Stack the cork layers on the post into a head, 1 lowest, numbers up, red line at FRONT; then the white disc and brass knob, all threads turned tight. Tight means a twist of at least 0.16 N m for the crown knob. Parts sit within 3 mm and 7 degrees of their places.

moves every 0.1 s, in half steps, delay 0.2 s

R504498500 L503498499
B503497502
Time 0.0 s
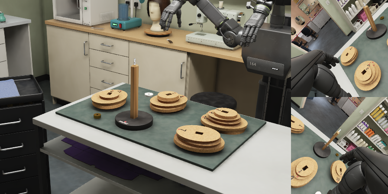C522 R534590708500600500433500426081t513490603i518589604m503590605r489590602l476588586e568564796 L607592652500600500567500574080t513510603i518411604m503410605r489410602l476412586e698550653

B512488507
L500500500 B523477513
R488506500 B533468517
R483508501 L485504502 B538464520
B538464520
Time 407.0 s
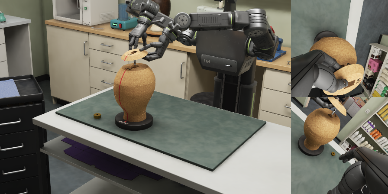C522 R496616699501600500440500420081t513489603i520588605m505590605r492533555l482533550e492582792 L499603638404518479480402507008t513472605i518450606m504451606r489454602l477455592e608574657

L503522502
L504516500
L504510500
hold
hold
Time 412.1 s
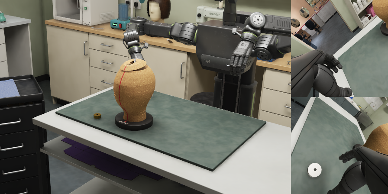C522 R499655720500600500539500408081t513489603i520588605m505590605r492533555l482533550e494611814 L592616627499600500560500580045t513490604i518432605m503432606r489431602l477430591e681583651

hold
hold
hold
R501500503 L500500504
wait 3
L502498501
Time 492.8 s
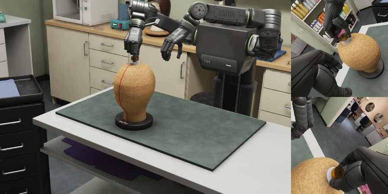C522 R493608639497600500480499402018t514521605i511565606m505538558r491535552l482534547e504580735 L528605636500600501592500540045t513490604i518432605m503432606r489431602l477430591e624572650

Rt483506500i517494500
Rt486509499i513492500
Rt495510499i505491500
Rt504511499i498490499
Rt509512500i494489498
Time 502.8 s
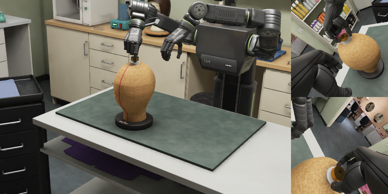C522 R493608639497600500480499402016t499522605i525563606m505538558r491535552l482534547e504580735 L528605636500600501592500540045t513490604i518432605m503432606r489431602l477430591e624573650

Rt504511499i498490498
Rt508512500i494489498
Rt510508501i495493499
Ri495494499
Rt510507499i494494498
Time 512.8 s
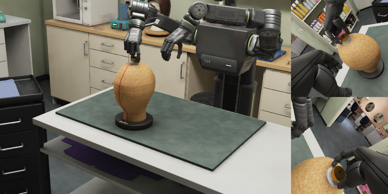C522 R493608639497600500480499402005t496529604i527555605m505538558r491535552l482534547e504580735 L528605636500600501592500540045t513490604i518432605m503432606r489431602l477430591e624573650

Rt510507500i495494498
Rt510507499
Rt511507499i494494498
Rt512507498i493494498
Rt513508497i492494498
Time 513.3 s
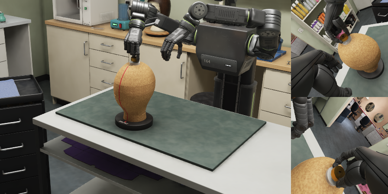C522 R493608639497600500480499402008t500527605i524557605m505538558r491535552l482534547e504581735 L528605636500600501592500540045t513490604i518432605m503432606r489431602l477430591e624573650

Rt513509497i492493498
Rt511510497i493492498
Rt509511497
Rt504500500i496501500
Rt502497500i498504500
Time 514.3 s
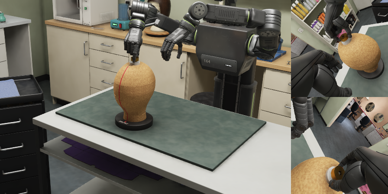C522 R492608639497600500480499402020t510520605i514566606m505538558r491535552l482534547e504580735 L528605636500600501592500540045t513490604i518432605m503432606r489431602l477430591e624573650

Rt491509499i509491500
Rt500511499i500490499
Rt507512500i494489498
Rt509511500i494490498
Rt510508500i495493498
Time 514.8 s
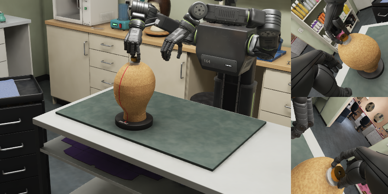C522 R493608639497600500480499402005t497529604i527555605m505538558r491535552l482534547e504580735 L528605636500600501592500540045t513490604i518432605m503432606r489431602l477430591e624573650

Rt510507500i495494498
Rt511507499i494494498
Rt512507498i493494498
Rt512508498i492494498
Rt512509497i492493498
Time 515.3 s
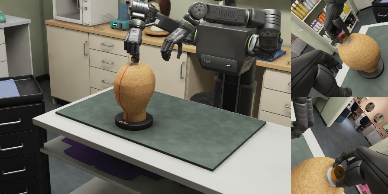C522 R493608639497600500480499402009t501526605i524558606m505538558r491535552l482534547e504581735 L528605636500600501592500540045t513490604i518432605m503432606r489431602l477430591e624573650

Rt511510497i492492498
Rt510511497
hold
Rt503498499i497502499
Rt502496499i498504499
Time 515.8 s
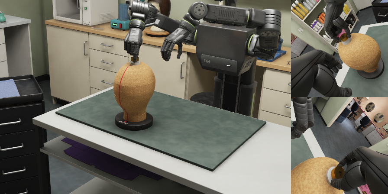C522 R493608639497600500480499402014t513524605i513562606m505538558r491535552l482534547e504581735 L528605636500600501592500540045t513490604i518432605m503432606r489431602l477430591e624573650

Rt499496499i500504499
Rt492498500i507502500
Rt485502500i514497500
Rt483507500i517493501
Rt488509499i512491500
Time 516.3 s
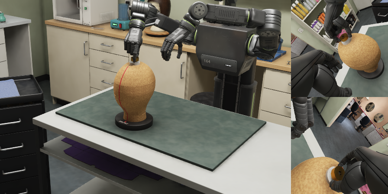C522 R493608639497600500480499402018t504521605i521565605m505538558r491535552l482534547e504580735 L528605636500600501592500540045t513490604i518432605m503432606r489431602l477430591e624572650

Rt497510499i504491499
Rt505511500i496490499
Rt508511500i493489498
Rt510508501i495493499
Rt510507500i495494498
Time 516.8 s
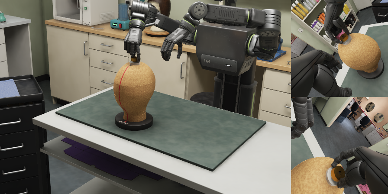C522 R493608639497600500480499402005t497529604i527555605m505538558r491535552l482534547e504580735 L528605636500600501592500540045t513490604i518432605m503432606r489431602l477430591e624573650

Rt511507499i494494498
Rt511507499i493494498
Rt511507498i492494498
Rt512508497i492493498
Rt512509497i492492498
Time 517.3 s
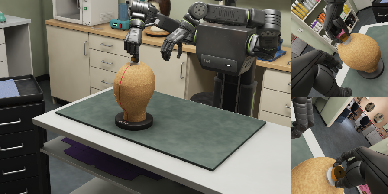C522 R493608639497600500480499402010t502526605i522559606m505538558r491535552l482534547e504581735 L528605636500600501592500540045t513490604i518432605m503432606r489431602l477430591e624573650

Rt511510497i494491498
Rt509511497
Rt504500500i497501500
Rt502497500i498504500
Rt501496500
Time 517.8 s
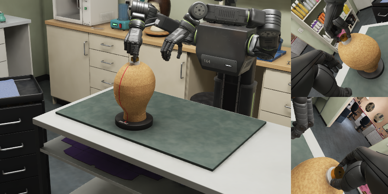C522 R493608639497600500480499402014t513523605i512563606m505538558r491535552l482534547e504581735 L528605636500600501592500540045t513490604i518432605m503432606r489431602l477430591e624572650

Rt496497499i504502499
Rt488500499i511499499
Rt483505500i516495500
Rt484508499i515493500
Rt493509499i508491500
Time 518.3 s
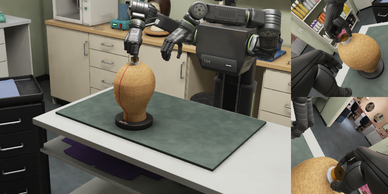C522 R493608639497600500480499402018t503521605i521565605m505538558r491535552l482534547e504580735 L528605636500600501592500540045t513490604i518432605m503432606r489431602l477430591e624573650

Rt502511499i499490499
Rt508512500i494489498
Rt510508501
Rt510507500i495494498
Ri495494498
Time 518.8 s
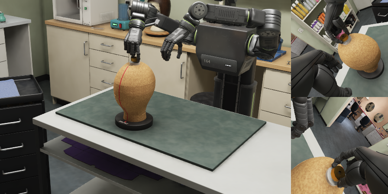C522 R493608639497600500480499402006t498528605i527555605m505538558r491535552l482534547e504580735 L528605636500600500592500540045t513490604i518432605m503432606r489431602l477430591e624573650

Rt510507498i493494498
Rt511507498i493494498
Rt512508497i492494498
Rt512509497i492493498
Rt511510497i493492498
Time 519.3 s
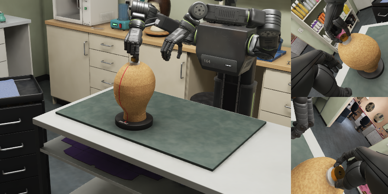C522 R493608639497600500480499402012t504525605i520559605m505538558r491535552l482534547e504581735 L528605636500600501592500540045t513490604i518432605m503432606r489431602l477430591e624573650

Rt509511497
Rt505501500i497500500
Rt503498500i498503500
Rt502496500i499504500
Rt498497500i501503500
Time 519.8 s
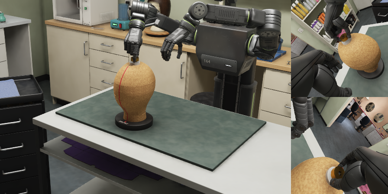C522 R493608639497600500480499402016t513523605i512564606m505538558r491535552l482534547e504581735 L528605636500600501592500540045t513490604i518432605m503432606r489431602l477430591e624572650

Rt491499500i508501500
Rt484503500i514496500
Rt483507499i516493500
Rt489509499i510492500
Rt498510499i502491499
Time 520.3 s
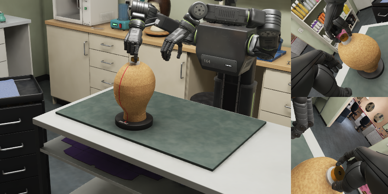C522 R493608639497600500480499402016t500522605i525563606m505538558r491535552l482534547e504580735 L528605636500600501592500540045t513490604i518432605m503432606r489431602l477430591e624573650

Rt507512499i496489498
Rt509512500i494489498
Rt510508500i495493498
Rt510507500
Rt510507499i494494498
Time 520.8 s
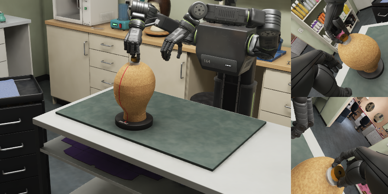C522 R493608639497600500480499402006t498528605i526555605m505538558r491535552l482534547e504580735 L528605636500600501592500540045t513490604i518432605m503432606r489431602l477430591e624573650

Rt511507498i493495498
Rt512508498i492495498
Rt512509497i492494498
Rt512510497i493492498
Rt510511496i494491498
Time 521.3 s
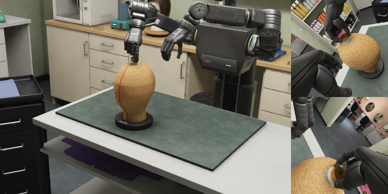C522 R493608639497600500480499402013t507524605i518561605m505538558r491535552l482534547e504581735 L528605636500600501592500540045t513490604i518432605m503432606r489431602l477430591e624573650

Rt508512496
Rt503499499i497502500
Rt501496500i498505500
Rt499496500i499505500
Rt493497500i505502500
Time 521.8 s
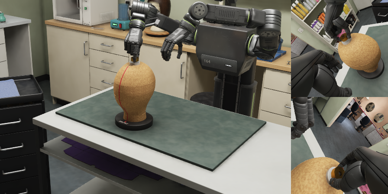C522 R493608639497600500480499402017t514521604i512565606m505538558r491535552l482534547e504581735 L528605636500600501592500540045t513490604i518432605m503432606r489431602l477430591e624573650

Rt486501500i512498500
Rt483506500i517493500
Rt486509499i513492500
Rt495510499i506491499
Rt504511500i498490499
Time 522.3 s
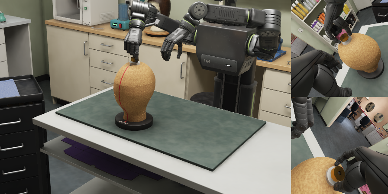C522 R493608639497600500480499402013t497524605i528561606m505538558r491535552l482534547e504580735 L528605636500600501592500540045t513490604i518432605m503432606r489431602l477430591e624573650

Rt509511500i494489498
Rt510508501i494493499
hold
Rt510507499i494494498
Rt511507499i494494498
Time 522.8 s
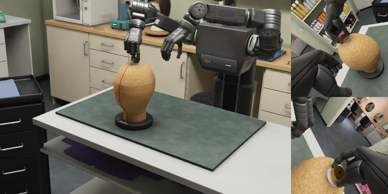C522 R493608639497600500480499402006t499528605i526556606m505538558r491535552l482534547e504580735 L528605636500600501592500540045t513490604i518432605m503432606r489431602l477430591e624573650

Rt512507498i493494498
Rt512508497i492493497
Rt512509497i492493498
Rt511510497i493491498
Rt509511497
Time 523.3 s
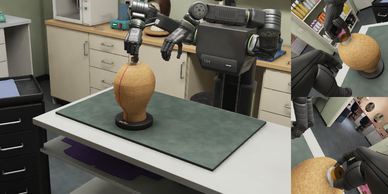C522 R493608639497600500480499402013t507524605i517561606m505538558r491535552l482534547e504581735 L528605636500600501592500540045t513490604i518432605m503432606r489431602l477430591e624573650

Rt504500500i497500500
Rt502497500i498503500
Rt501496499i499504499
Rt497497499i503503499
Rt489499500i510500500
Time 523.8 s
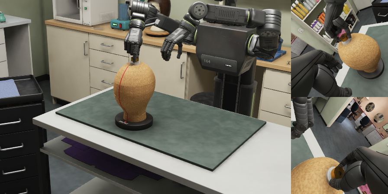C522 R493608639497600500480499402018t514521605i512565605m505538558r491535552l482534547e504581735 L528605636500600501592500540045t513490604i518432605m503432606r489431602l477430591e624573650

Rt483504500i515496500
Rt483508499i515492500
Rt491509499i509491500
Rt501510499i501490499
Rt508511500i495489498
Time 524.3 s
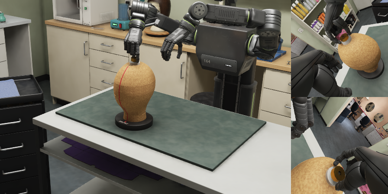C522 R493608639497600500480499402009t495527604i529558605m505538558r491535552l482534547e504580735 L528605636500600501592500540045t513490604i518432605m503432606r489431602l477430591e624573650

Rt509511500i493490498
Rt509507501i494494499
Rt510507500
R502500501t511507499i494494498
Rt512507498i493494497
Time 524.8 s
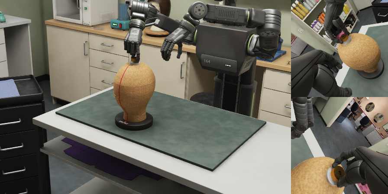C522 R493608639497600500480499402006t498528605i526557606m505538558r491535552l482534547e504580735 L528605636500600501592500540045t513490604i518432605m503432606r489431602l477430591e624573650

Rt512507497i492494497
Rt513508497i492493498
Rt512510497i493491498
Rt511511497i495490498
hold
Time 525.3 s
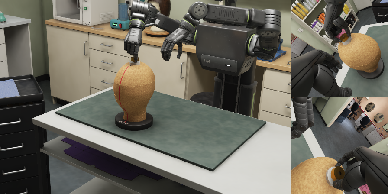C522 R493608639497600500480499402013t509524605i516562606m505538558r491535552l482534547e504581735 L528605636500600501592500540045t513490604i518432605m503432606r489431602l477430591e624573650

Rt503498500i498502500
Rt501495500i498504500
Rt498496500i500504500
Rt492498500i506502500
Rt485503500i513497500
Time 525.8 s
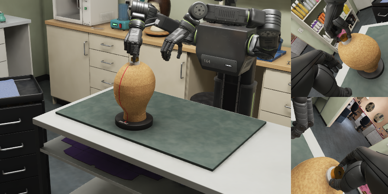C522 R493608639497600500480499402019t513520605i512566605m505538558r491535552l482534547e504581735 L528605636500600501592500540045t513490604i518432605m503432606r489431602l477430591e624572650

Rt483507499i516493500
Rt488509499i512492500
Rt497509499i504491499
Rt505511500i497490499
Rt509511500i494489498
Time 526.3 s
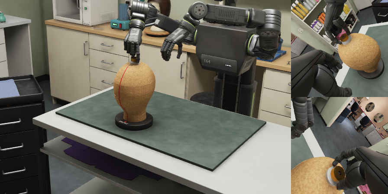C522 R492608639497600500480499402008t496527604i529558606m505538558r491535552l482534547e504581735 L528605636500600501592500540045t513490604i518432605m503432606r489431602l477430591e624573650

Rt510508500i495493498
Ri495493498
Rt510507499i494494498
Rt511506499i493494498
R503500502t512507498i492494498
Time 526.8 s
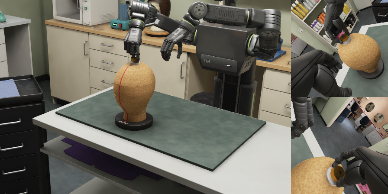C522 R492608639497600500480499402007t499528605i525557605m505538558r491535552l482534547e504581735 L528605636500600501592500540045t513490604i518432605m503432606r489431602l477430591e624573650

Rt512508498i492493498
Rt513509497i493492498
Rt512510497i494491498
hold
Rt505499500i497501500
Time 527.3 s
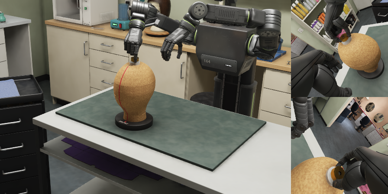C522 R492608639497600500480499402014t511524605i514562606m505538558r491535552l482534547e504581735 L528605636500600501592500540045t513490604i518432605m503432606r489431602l477430591e624573650

Rt503496500i498503500
Ri499504500
Rt496497500i504502500
Rt488500500i511499500
Rt482505500i516494500
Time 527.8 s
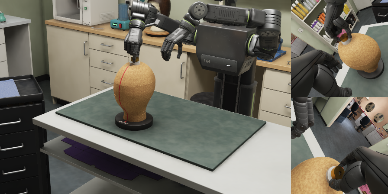C522 R493608639497600500480499402019t514520605i512566606m505538558r491535552l482534547e504581735 L528605636500600501592500540045t513490604i518432605m503432606r489431602l477430591e624572650

Rt484508499i515492500
Rt493510498i507491499
Rt503511499i499490499
Rt508512500i494489498
Rt510508501
